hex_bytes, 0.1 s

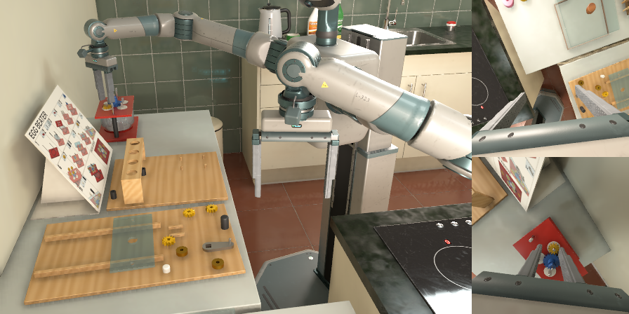R -504 586 1654, 0 100 1, -81 0 58, 44. L 108 479 787, 0 100 0, -100 0 5, 128. Base. Camera 743, -1 46 89, 100 1 0

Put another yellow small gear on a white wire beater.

86D6F97B77FE8037D6A4D800800800800800800000800800800
